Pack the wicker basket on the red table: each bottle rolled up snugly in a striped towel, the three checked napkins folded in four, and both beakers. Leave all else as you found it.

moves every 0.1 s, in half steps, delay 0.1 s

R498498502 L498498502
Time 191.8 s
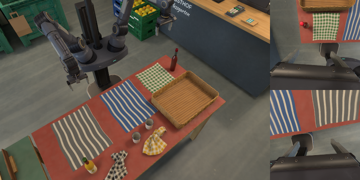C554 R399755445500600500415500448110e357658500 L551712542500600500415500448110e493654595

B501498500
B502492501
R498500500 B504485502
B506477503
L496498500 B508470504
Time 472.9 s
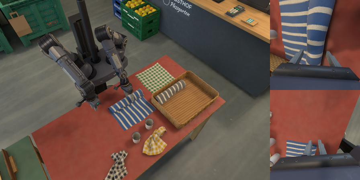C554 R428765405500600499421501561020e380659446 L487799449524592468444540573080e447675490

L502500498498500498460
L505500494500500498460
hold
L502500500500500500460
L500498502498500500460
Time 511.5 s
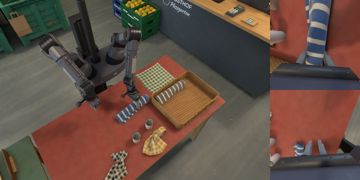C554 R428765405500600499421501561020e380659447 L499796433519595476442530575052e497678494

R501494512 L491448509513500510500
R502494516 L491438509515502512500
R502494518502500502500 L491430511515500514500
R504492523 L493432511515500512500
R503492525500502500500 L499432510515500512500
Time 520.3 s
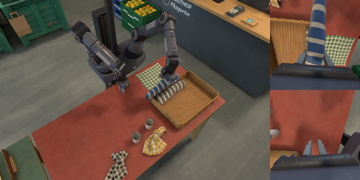C554 R476762441499600500427500568020e421656471 L555759456496600505440493580052e554676528

B503509499
B503509500
B502508500
B501507500
B501506500
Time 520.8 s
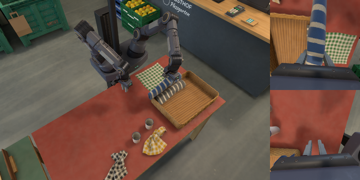C554 R480762443499600500427500568020e425656473 L559759458496600505440493580052e558676529

B501505500
B501503500
B501502500
hold
hold
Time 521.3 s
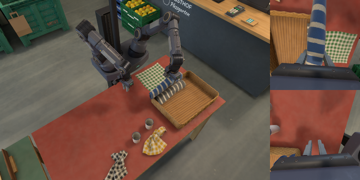C554 R481762443499600500427500568020e427656474 L561759459496600505440493580052e560676530

hold
hold
hold
hold
hold
hold
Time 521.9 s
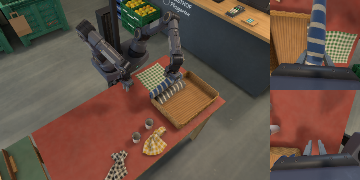C554 R481762443499600500427500568020e427656474 L561759459496600505440493580052e560676530

hold
L508496499
L519498494
L536502488498500498500
L548504483496500498500
L556504482
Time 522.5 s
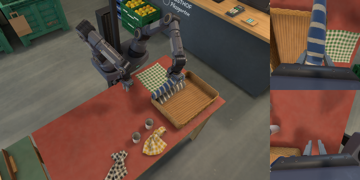C554 R481762443499600500427500568020e427656474 L568760456497600504440495580052e562679528

L559506480498498498500
L561506479496498498500
L561506479496500498500
L563506479496500498500
L559506478496500498500
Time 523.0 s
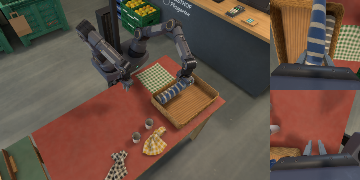C554 R481762443499600500427500568020e426656474 L585763450498600502440497580052e566687523

L557510480496500498500
L548514481496500498500
L536524482496500498500
L522532484496500498500
L515540488496500496500
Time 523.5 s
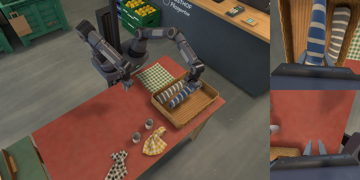C554 R481762443499600500427500568020e426656474 L597770444500600499440501580052e568698517

L512542487
L509544489496500498500
L509544489
L507538493
L500534496
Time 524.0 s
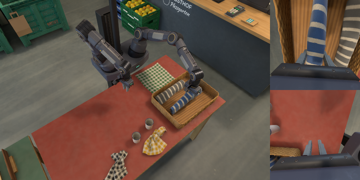C554 R481762443499600500427500568020e426656474 L600783441502600497440504580052e569706513

L498528504
L493522509502500502500
L491518511504500502500
L491516511504500502500
L488514515504500504500
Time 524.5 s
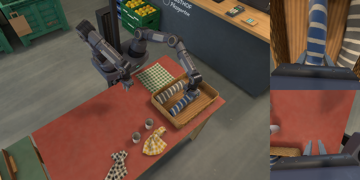C554 R481762443499600500427500568020e426656474 L599791442501600499440501580052e570709512

L486512519506500505500
L486506521508500505500
L483502524509500507500
L481500526509500507500
L481500524509500507500
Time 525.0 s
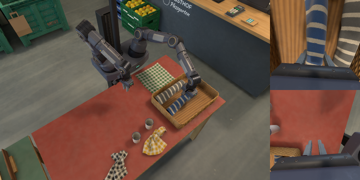C554 R481762443499600500427500568020e426656474 L595794447495600507440492579052e571710513

L483500524511500507500
L481502524513500510500
L481500522513500512500
L483500522515500512500
L488500517513500510500
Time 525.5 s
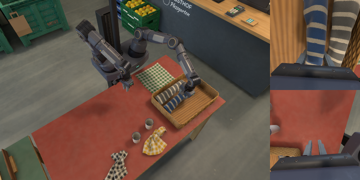C554 R481762443499600500427500568020e426656474 L590796453486597519441476577052e570713511

L491498511509500507500
hold
hold
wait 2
L500496502
L500498504502500500500
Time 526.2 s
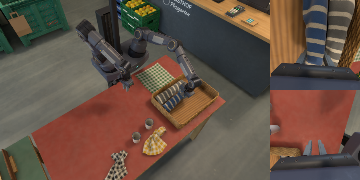C554 R481762443499600500427500568020e426656474 L589796454483596523442471576052e570716510

L498502504
L498506504
L500494502
hold
hold
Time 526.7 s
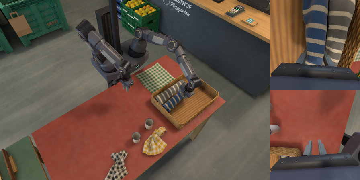C554 R481762443499600500427500568020e427656474 L590796454482596524442471576052e569717509

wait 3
L498500502500500500512
hold
L498500502
hold
hold
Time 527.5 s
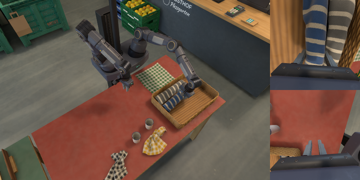C554 R481762443499600500427500568020e426656474 L589797454483596524442471576064e569717509

hold
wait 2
L500494502
L502486500
L502478496
L503470494
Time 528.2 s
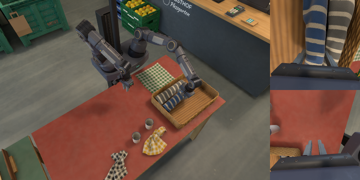C554 R481762443499600500427500568020e427656474 L590795454482596524442471576064e569717509

L505462492
L507458493
L504458498498500500500
L502458504
L494462517496500498500
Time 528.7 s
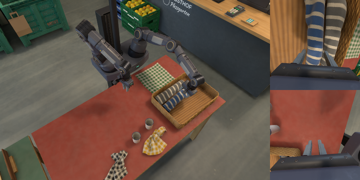C554 R481762443499600500427500568020e427656474 L591785452483596523442471576064e568713509

L486466533492500495500
L482466552491500493500
L475470562489500491500
L472472567487500490500
L470474569487500492500
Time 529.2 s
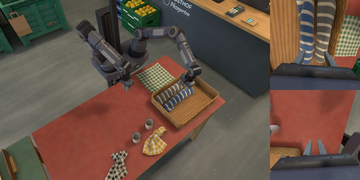C554 R481762443499600500427500568020e427656474 L587777462488598516441480578064e570693523

L470472571487500492500
L470472569489500493500
L470476569491500493500
L470478571491500493500
L468484571492500495500
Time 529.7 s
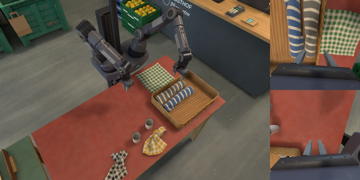C554 R481762443499600500427500568020e427656474 L579770483497600503440496580064e565670549

L468490573494500495500
L470498573
L469502575
L469504577
L470504573
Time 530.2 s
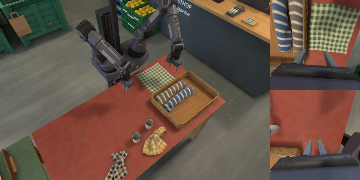C554 R481762443499600500427500568020e427656474 L570769502500600500440500580064e556662565

L472504567
L475502558
L483502540
L489502527
L494500513
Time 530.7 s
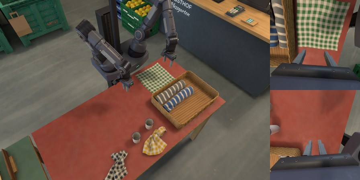C554 R481762444499600500427500568020e427656474 L564770517500600500440500580064e550658574

hold
hold
hold
R505502509500500500516 L498500502500500500472
R514506518500502500500 L498502502
R527512531500504500500 L498506502
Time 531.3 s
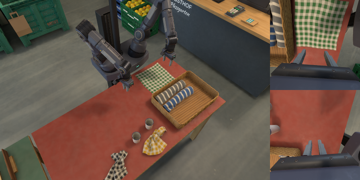C554 R482763445499600500427500568020e428656473 L564770518500600500440500580064e550658574

R537518542500504500500 L498510502
R548524556500504500500 L496514502
R555526563500506498500 L496514500
R557528565500506498500 L496514500
R555526563500506500500 L496514502
